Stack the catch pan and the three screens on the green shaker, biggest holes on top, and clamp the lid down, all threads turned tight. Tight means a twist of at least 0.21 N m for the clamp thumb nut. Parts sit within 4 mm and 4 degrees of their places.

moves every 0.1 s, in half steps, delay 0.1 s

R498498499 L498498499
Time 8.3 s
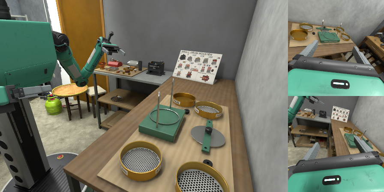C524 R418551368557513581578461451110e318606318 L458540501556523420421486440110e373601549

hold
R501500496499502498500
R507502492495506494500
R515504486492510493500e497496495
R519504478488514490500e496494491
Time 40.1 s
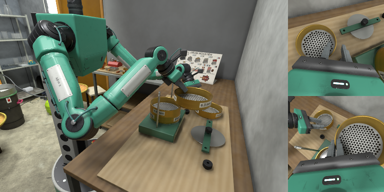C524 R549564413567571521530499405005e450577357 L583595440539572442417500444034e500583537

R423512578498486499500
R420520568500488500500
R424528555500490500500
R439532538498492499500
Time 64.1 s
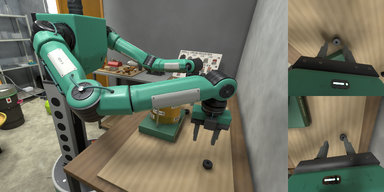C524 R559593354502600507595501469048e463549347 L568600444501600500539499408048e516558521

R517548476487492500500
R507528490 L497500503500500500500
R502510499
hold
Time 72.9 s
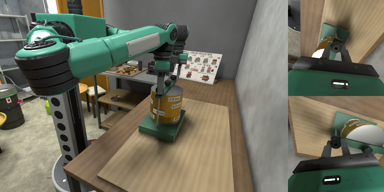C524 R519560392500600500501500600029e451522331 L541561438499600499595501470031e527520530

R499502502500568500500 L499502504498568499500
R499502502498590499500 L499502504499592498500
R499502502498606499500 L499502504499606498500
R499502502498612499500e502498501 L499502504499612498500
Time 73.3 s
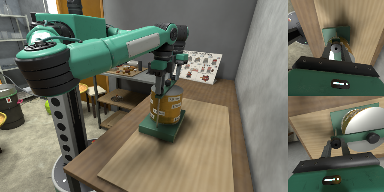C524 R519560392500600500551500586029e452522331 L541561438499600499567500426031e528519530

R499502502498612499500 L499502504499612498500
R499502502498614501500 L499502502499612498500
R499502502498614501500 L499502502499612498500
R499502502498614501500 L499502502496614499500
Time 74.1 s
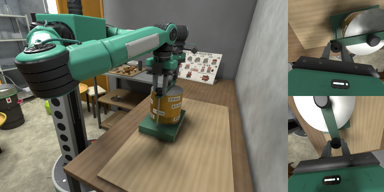C524 R519560392501600500580500440029e451523331 L541561439499600500420499440031e528517531

R499502502498612501500e507498504 L499502502498612499500
R499502502498612501500 L499502502498612499500
R499502502499612502500 L500502500498612499500
R499502502499612502500 L498502499498612499500
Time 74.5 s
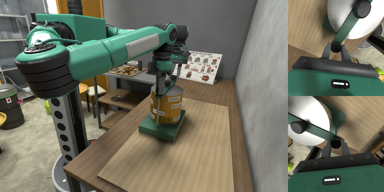C524 R519560392500600500510500400029e451523331 L541561439499600500402499519031e528516531

R499502502498612501500 L498502499498614499500
R499502502499610502500 L498502499498612499500
R499502502499612502500 L498502501498612499500
R499502502498614501500 L498502501498614499500
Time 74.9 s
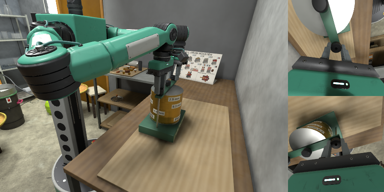C524 R519560392500600500433500426029e451525331 L542561438499600500449500586031e528515530

R499502502498612501500e507498504 L498502501498612499500
R499502502499614502500 L498502501498612499500
R499504502499614502500 L498502501498612499500
R499504502498608501500 L498502501498608499500
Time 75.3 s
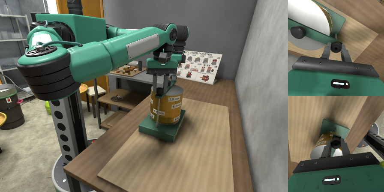C524 R519560392500600500400500501029e451525331 L542561438499600500529500596031e528514530

R499504502498598501500 L498502501498600499500
R499502502499562502500 L498502501498562501500
L497502503498524501500
R499502502499504502500
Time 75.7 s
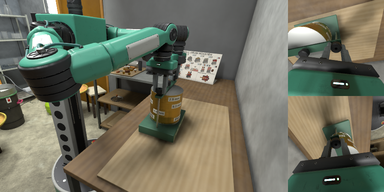C524 R519560392500600500416500554029e452526332 L542561438500600500576501565031e528514530

hold
R499498502500500500500 L499498502500500500500
hold
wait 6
R499498502500500500512 L499498502500500500510
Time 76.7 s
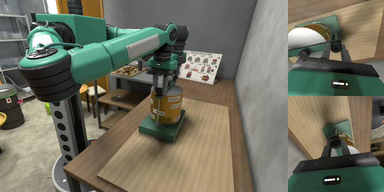C524 R519560392500600500416500555029e452526332 L542561438500600500577501564031e528514530

hold
hold
R497500503499472502500 L495500503498472499500
R497500503499426502500 L494500505498426501500
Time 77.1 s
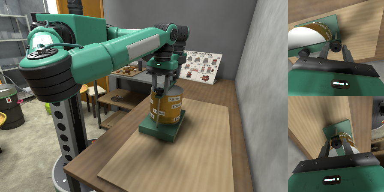C524 R520560392500600500412500548041e452526332 L542561438500600499571501570041e528514530

R497500503500398500500 L496500505499398502500
R497500503500390500500 L497500503499390502500
R498500501500390500500 L498500501500388500500
R499498502500390500500 L498498501500390500500
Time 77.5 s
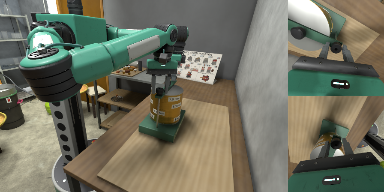C524 R519561392499600499402499480041e452526332 L542561438499600499509501600041e528515531

R499498504502390501500 L498498501499390502500
R499498504502388501500 L499498504499388502500
R498498501500390500500e502494501 L499498504499390502500
R498496501500390500500 L497498503500390500500
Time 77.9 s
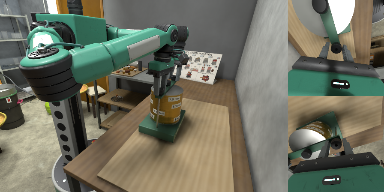C524 R520561392499600499458499409041e452525332 L542561438499600499425500566041e528515531

R497496503502390501500 L497498503502390501500
R499498504502388501500 L498498501499388502500
R499498502501388498500 L498498501499390502500
R499498502501390498500 L499498504500390500500
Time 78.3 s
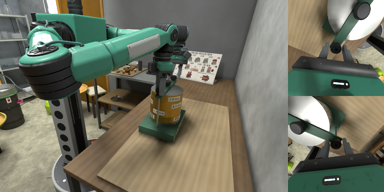C524 R520560392499600500530500404041e452524332 L541561438499600499400499499041e528515531

R497498503500390500500 L499498504500390500500
R497498503502390501500e502494501 L497498503500390500500
R498498501502388501500 L497498503499388502500
R498498501500390500500 L498498501499390502500
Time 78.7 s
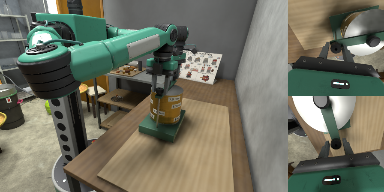C524 R519560392500600500591500458041e452524331 L541561438499600499434499425041e528516531

R499498502500390500500 L499498502502390501500
R499496502500390500500 L499498502502390501500
R499496502500390500500 L497498503500388500500
R497498503500390500500 L497498503499390502500
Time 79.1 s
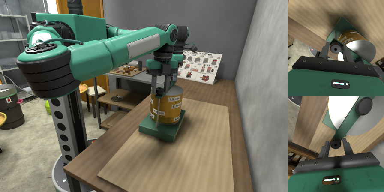C524 R520560392500600499592500539041e451523331 L541561438499600499511499401041e528516530

R497498503500388500500 L499496504499390502500
R499498504502390501500e504492501 L499498504500390500500
R499498502502390501500 L497498503500388500500
R498496501500390500500 L498498501501390502500
